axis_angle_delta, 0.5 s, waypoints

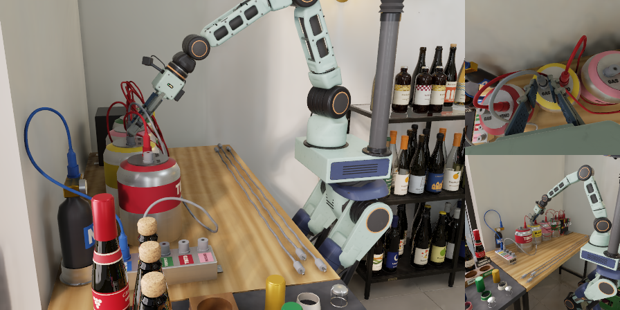R 657 81 264, 64 3 -77, 5 -100 0, 28. Base. Camera 671 1325 551, -22 -93 -29, -97 23 0

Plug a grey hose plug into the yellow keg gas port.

position: 0.9 0.1 3.5; rotation: -0.14 -0.61 0.78 0.1
base: 0.0 0.0 0.0
